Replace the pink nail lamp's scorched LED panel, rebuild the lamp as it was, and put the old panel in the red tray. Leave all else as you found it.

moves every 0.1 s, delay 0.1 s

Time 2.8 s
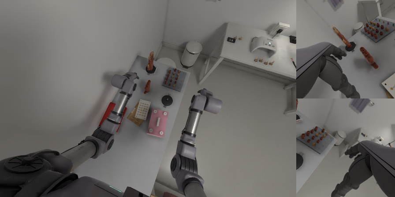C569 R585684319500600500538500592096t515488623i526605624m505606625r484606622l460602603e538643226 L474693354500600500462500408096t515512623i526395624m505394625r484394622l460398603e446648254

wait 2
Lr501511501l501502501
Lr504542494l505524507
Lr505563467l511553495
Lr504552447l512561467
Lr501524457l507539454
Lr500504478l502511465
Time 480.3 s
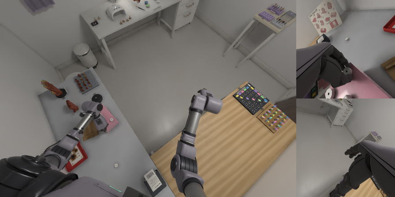C569 R585685321500600500537500593096t515488623i526605624m505606625r484606622l460602603e538644227 L415731281501600501465499594016t514471624i522441626m505440625r488457555l472460551e402645235

L501500501499513501500
hold
hold
hold
Lt500493499i500505499m500503499
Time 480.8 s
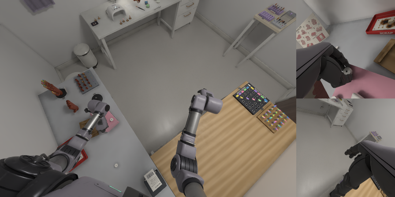C569 R584685321500600500537500593096t515488623i526605624m505606625r484606622l460602603e538643227 L414730281501600500490500600017t514472624i522440626m505440626r488457555l472460551e409648235

Lt499500500i500501500m500501500
Lt500501500i500499500m500499500
hold
Lt500501500i500499500m500499500
L500500500500498501500i500499500m500499500
L500500500500486501500t500505500i500495500m500494500r500500501
L500500500500472500500t500507500i501489499m500491500r500502505l500502504
L499499500500460500500t500505500i501489499r500503506l501503505
L500499499500452499500t501502500i501495499m500496500r500503507l501502506
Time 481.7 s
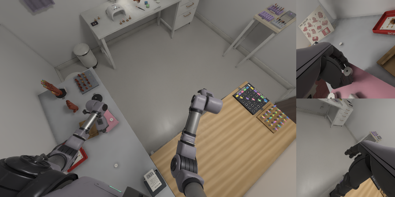C569 R585685321500600500537500593096t515488623i526605624m505606625r484606622l460602603e538644227 L415731282500600500470500595028t514477624i522434626m505433626r488458557l472460552e405646236

L500500499500449499500t501499500r500501505l500501505
L500500499500447499500t501498500i500502500r500500504
L500499500500446499500t500498500
L500499500500448499500
L500500500500447499500m500501499r500500501
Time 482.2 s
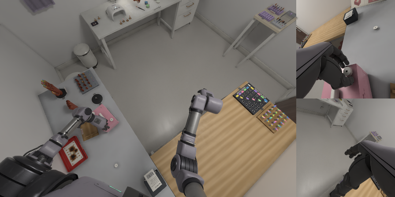C569 R584685321500600500537500593096t515488623i526605624m505606625r484606622l460602603e538644227 L415730282499600500405499532033t515477624i523429625m505429626r489460565l473462559e385635228

L500500499501447500500
L500500499501448500500
L500500500501451500500
L500500501501456500500
L500500500501461500500
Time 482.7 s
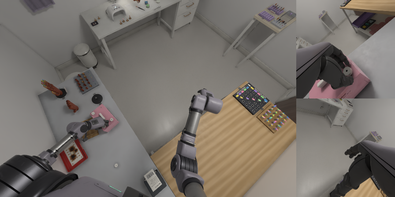C569 R585685321500600500537500593096t515488623i526605624m505606625r484606622l460602603e539643227 L415731282499600499418499442032t515477624i523430625m505430625r489460566l473462559e380628211

L500500500501464500500
L500500500501466500500
L501500499501467501500
L501501499501469501500
L501501500501468501500
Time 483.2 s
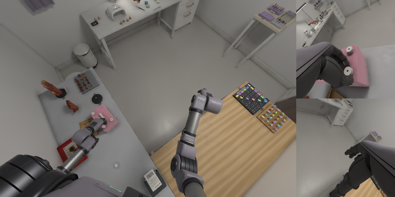C569 R585685321500600500537500593096t515488623i526605624m505606625r484606622l460602603e538644227 L415730282500600499472499404032t515477624i523430625m505430625r489460566l473462559e395634196

L501500501501464501500
L501500501501460500500
L500500501500456500500
L499500501500450500500
L500500501500448500500
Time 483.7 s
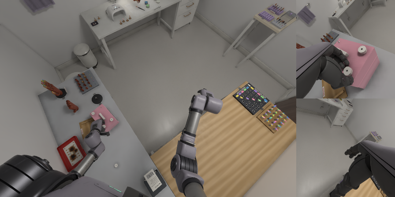C569 R584685321500600500537500593096t515488623i526605624m505606625r484606622l460602603e538644227 L415731282500600499540499408032t515477624i523430625m505430625r489460566l473462559e408639193

L499500500500447501500
L499500500500446501500
L500500499499447500500
L500500499499448500500
L500500500499447500500
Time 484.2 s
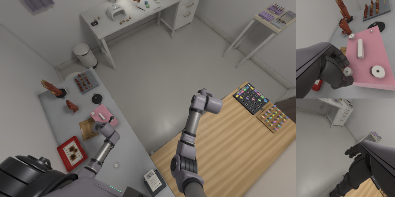C569 R585685321500600500537500593096t515488623i526605624m505606625r484606622l460602603e538644227 L414730282501600501598500482032t515477624i523430625m505430625r489460566l473462559e425648204

L500500500499453500500
L500500500498462500500
L500501499498477500500
L500500500499491499500
hold
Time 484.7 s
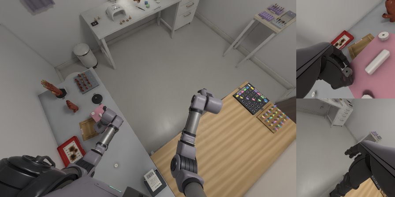C569 R584685321500600500537500593096t515488623i526605624m505606625r484606622l460602603e538644227 L414730282499600500585500553032t515477624i523430625m505430625r489460566l473462559e427652220

hold
Lt500499500i500501500
Lt500495500i500504500m500504500
Li500505500
Lt500495500i500505500m500504500
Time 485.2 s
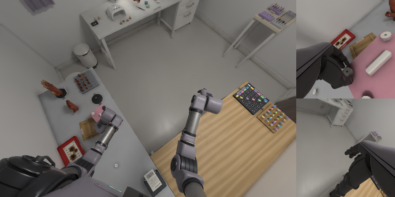C569 R585685321500600500537500593096t515488623i526605624m505606625r484606622l460602603e538644227 L414730282500600500584500555028t515474624i522432625m505432625r489460566l473462559e426652221

Lt500501500i500505500m500504500
L500500500t500501500i500505500m500504500
Li500505500m500504501
Li500505500m500504500
Li499505500m500505500
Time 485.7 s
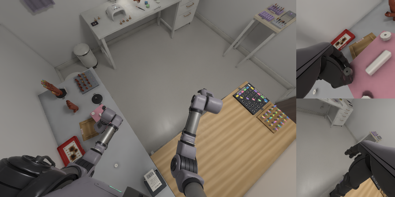C569 R585685321500600500537500593096t515488623i526605624m505606625r484606622l460602603e538644227 L414730282500600500584500555021t515474625i522439626m505438625r489460566l473462559e426652221

Li500500499m500506500
Li500500499m500503500
Lt501492499i500504499m500501499
Lt501487497i499508498m500503497r500500497l500500498
Lm500505497
